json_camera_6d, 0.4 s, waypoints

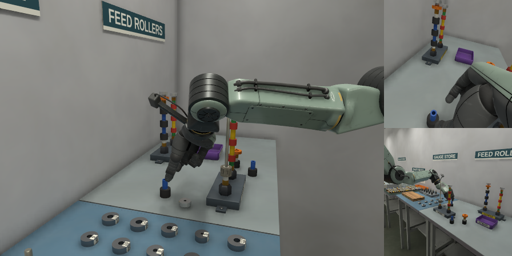R -43 105 682, -41 85 34, 31 -22 92, 24, tips 19 26 149, 20 86 150, 8 52 86, -13 48 78. Base. Camera 338, 2 -97 -23
{"arm": {"position": [-0.043, 0.105, 0.682], "rotation": [-0.857, -0.485, 0.175, 0.312, -0.218, 0.925], "gripper": 0.024, "thumb": [0.019, 0.026, 0.149], "index": [0.020, 0.086, 0.150], "middle": [0.008, 0.052, 0.086], "ring": [-0.013, 0.048, 0.078]}, "base": [0.000, 0.000, 0.000]}

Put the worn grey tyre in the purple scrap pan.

{"arm": {"position": [-0.047, 0.022, 0.671], "rotation": [-0.901, -0.434, 0.021, 0.135, -0.233, 0.963], "gripper": 0.024, "thumb": [0.019, 0.026, 0.149], "index": [0.019, 0.086, 0.150], "middle": [0.008, 0.052, 0.089], "ring": [-0.013, 0.048, 0.079]}, "base": [0.000, 0.000, -0.001]}
